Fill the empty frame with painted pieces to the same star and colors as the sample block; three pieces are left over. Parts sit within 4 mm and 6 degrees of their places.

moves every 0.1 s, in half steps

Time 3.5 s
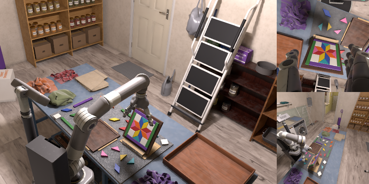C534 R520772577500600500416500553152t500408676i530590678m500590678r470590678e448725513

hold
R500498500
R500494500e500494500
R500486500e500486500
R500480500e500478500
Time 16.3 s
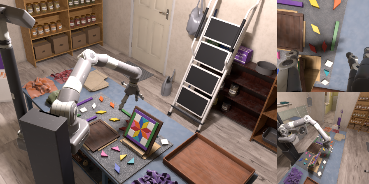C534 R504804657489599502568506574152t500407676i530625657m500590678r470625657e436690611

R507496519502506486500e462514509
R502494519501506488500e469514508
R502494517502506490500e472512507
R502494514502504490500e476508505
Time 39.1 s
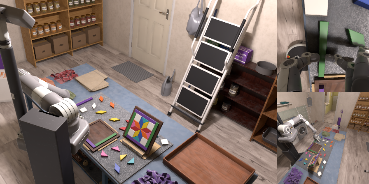C534 R388849642505600504573494568014t500479658i530616665m500516660r470615665e344711581

R500486500i500499501m500496498
R500472500r500500499e497482493
R502456499i500499500e494472487
R508456498500506500500r500498501
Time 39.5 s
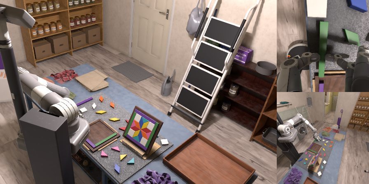C534 R387844642504600504573494568014t500479658i530615666m500516660r470613666e343706579

R516470497500518500500r500493504
R531484492500534500500i500495503r500492505
R546490489498550501500i500493504
R554494487498558501500e504512509
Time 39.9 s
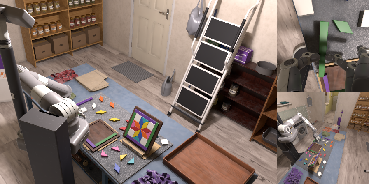C534 R394838640505600503588494548014t500479658i530609668m500516660r470606670e344704580

R556494486500560500500
R553496486500558500500
R553498486499558498500
R557500488499560498500
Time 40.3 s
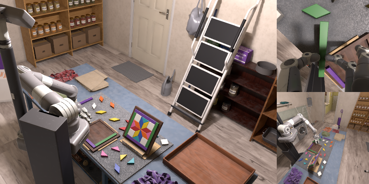C534 R406837637506600500600494503014t500479658i530606670m500516660r470605671e346707583

R554500487500558500500e513518518
R553502486500558500500e517522521
R556504486500558500500e521518525
R554506487500558500500e520520524
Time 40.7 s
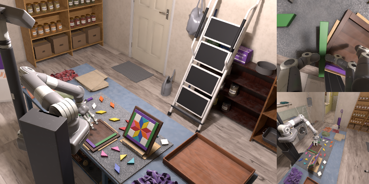C534 R418837634505600498590494458014t500479658i530606670m500516660r470605671e350711588

R551508486500554500500
R540510490500544500500
R526512494500528500500
R515512495499514498500
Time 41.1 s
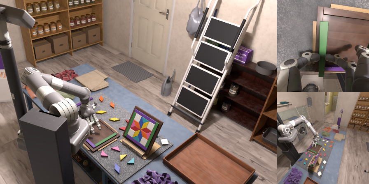C534 R427840632504600496571494430014t500479658i530606670m500516660r470605671e355715592

R506506499499506498500
hold
hold
hold
R499506498t500502499
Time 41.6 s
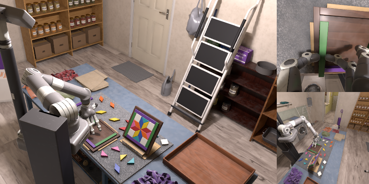C534 R428841632505600495569493428014t500479658i530606670m500516660r470605671e355716593

R497510499r500501499
R498510501i500502499m500496499r500503499
R500510500i500503499m500497499r500504498
R502516499i500503498r500503498
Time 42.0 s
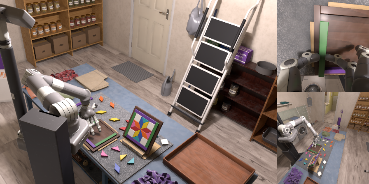C534 R428843632505600495569493428014t500479658i530608669m500516660r470609669e355717593

R502520499i500502499r500502498
R499514498i500502499r500502498
R497508499503500501500i500502499r500502499
hold
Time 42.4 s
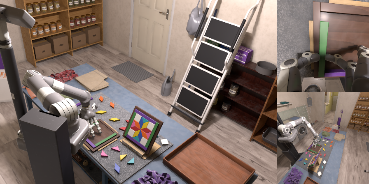C534 R428846631504600496569494428014t500479658i530611668m500516660r470611667e356720593

Ri500501499r500501499
R500502500r500501499
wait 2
R500500500t500501500m500498499
Rt500501500m500499500r500499500
R500496500t500498500m500502500
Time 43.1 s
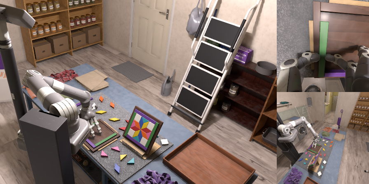C534 R427846631504600496569494428014t500479658i530612667m500517660r470612666e356719593

R500490500t500497500m500503500e497498499
R502470499t500495500m500506500r500501500
R502456499t500494500i500506496m500508500r500506496
R500468500i500509493r500510493
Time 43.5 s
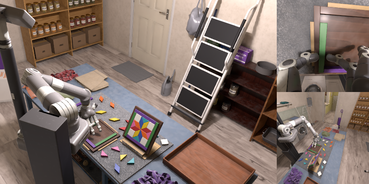C534 R428840631504600496569494428023t500475658i530613666m500522660r470613666e355715592

Ri500509493
Ri500507494r500507495
R500500500r500505496
B501500501
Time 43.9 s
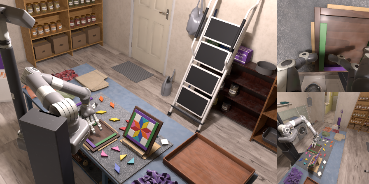C534 R428839631504600496569494428030t500472658i530623658m500526660r470623658e355714592

Ri500502499 B510500501
B524500500
R503504505498500501500 B535500500
B537500500
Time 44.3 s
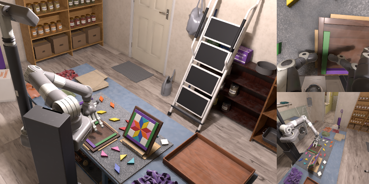C534 R431839640504600496569494428030t500472658i530624658m500526660r470624657e358714601

Ri500502498 B529500500
B514500500
hold
hold
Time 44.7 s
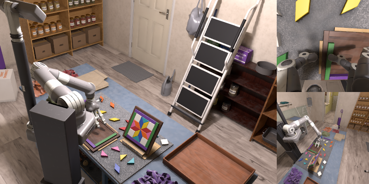C534 R433839648504600495569494428030t500472658i530623659m500526660r470624657e361714609

hold
hold
hold
hold
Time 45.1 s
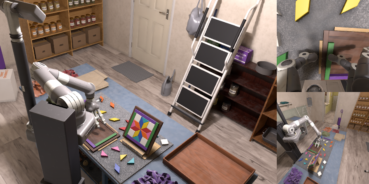C534 R433839648504600496569494428030t500472658i530623659m500526660r470624657e361714608

hold
hold
R491496522t500501500i500501499m500498499
R480492545t500502499i500499501m500497498r500496504
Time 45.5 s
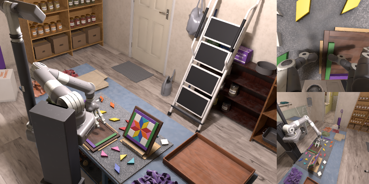C534 R432839649504600496569494428030t500472658i530623659m500525660r470624657e361714609

R467488574t500501499i500502498m500498499r500500501
R459488595t500501499i500499500m500498499r500496503
R456490603t500501500i500498501m500499500e512524512
R455494606i500498502m500499500r500497502
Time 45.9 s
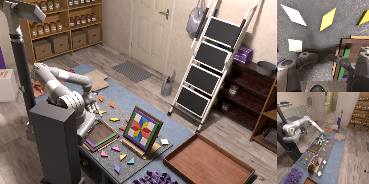C534 R424836669504600495569494428026t500474657i530618663m500523659r470618663e363717610

R455498604t500499501i500507494m500501501r500507494
R456502603t500501500i500508493m500501501r500509493
R455506601t500501500i500505496r500509492
R456508599503498501500i500503497
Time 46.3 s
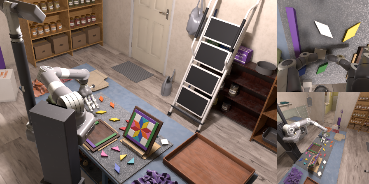C534 R414837692505600495569493428026t500474658i530623658m500523660r470623659e371725616

R462512587r500502498
R468514577
R474516566i500503497
R479526548
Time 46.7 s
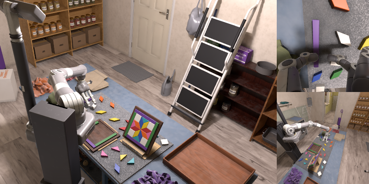C534 R407839708505600494570493429026t500474658i530622659m500523660r470625657e385734623

R488530530
R495518513
hold
hold
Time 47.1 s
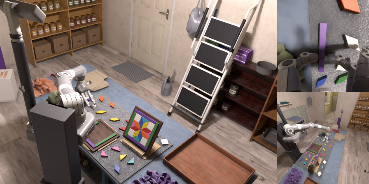C534 R405844714504600495570494429026t500474658i530622659m500523660r470625657e392739625

R500500500
R500504500
R500514500
R499520498
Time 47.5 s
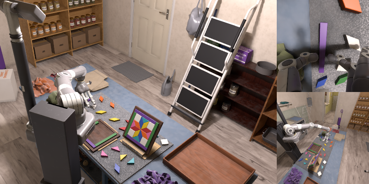C534 R405845714504600496570494429026t500474658i530622659m500523660r470625657e393740625

R500520500
R498516501
R500512500
R500506500
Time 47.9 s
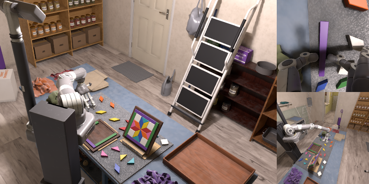C534 R404849713504600496570494429026t500474658i530622659m500523660r470625657e395743625

hold
hold
Rt500502500i500503498m500498500
Rt500505500m500495500
hold
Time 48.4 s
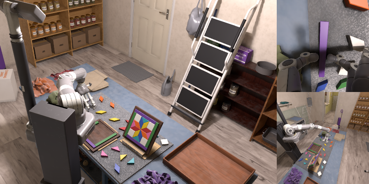C534 R404849714504600496570494429023t500476658i530623658m500522660r470625657e395743625

Rt500504500m500495500
Rt500503500m500495500
Rt500503500m500495500
Rt500503500m500499500
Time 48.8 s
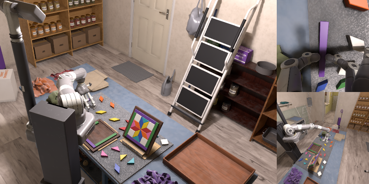C534 R404849714504600496570494429014t500480658i530625657m500517661r470625657e395743625

Rt500500499i500499501m500498499r500499501
Rt500501498i500494505m500496497r500493506
R502500499i500493506
R502496499t500502499i500492506m500495498r500492506
R500490500i500492506r500492506
